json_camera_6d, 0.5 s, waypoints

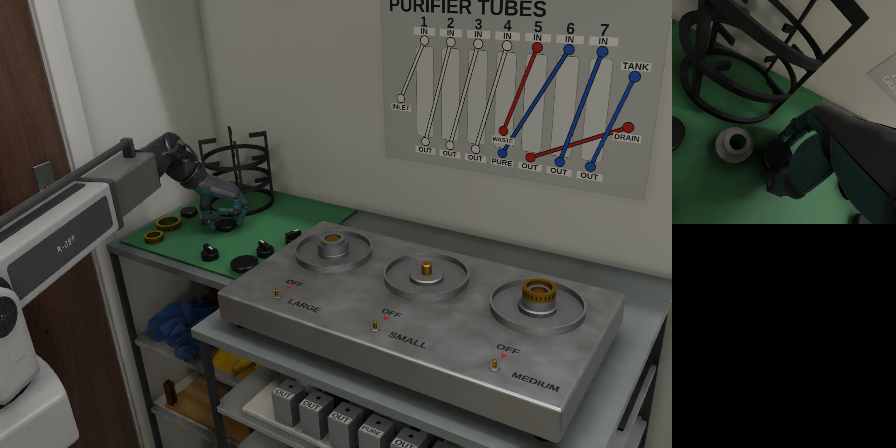R -258 -6 1600, 6 90 44, 90 -24 37, 47, tips 15 15 122, 24 77 123, 7 77 123, -9 31 78, -19 32 70. Base. Camera 706, -7 -90 -44
{"arm": {"position": [-0.258, -0.006, 1.600], "rotation": [-0.432, -0.370, 0.822, 0.900, -0.239, 0.365], "gripper": 0.047, "thumb": [0.015, 0.015, 0.122], "index": [0.024, 0.077, 0.123], "middle": [0.007, 0.077, 0.123], "ring": [-0.009, 0.031, 0.078], "little": [-0.019, 0.032, 0.070]}, "base": [0.000, 0.000, 0.000]}

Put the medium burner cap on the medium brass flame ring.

{"arm": {"position": [-0.258, -0.006, 1.599], "rotation": [-0.432, -0.371, 0.822, 0.900, -0.238, 0.365], "gripper": 0.029, "thumb": [0.016, 0.034, 0.118], "index": [0.023, 0.063, 0.122], "middle": [0.006, 0.063, 0.120], "ring": [-0.008, 0.029, 0.071], "little": [-0.015, 0.031, 0.063]}, "base": [0.000, 0.000, 0.000]}
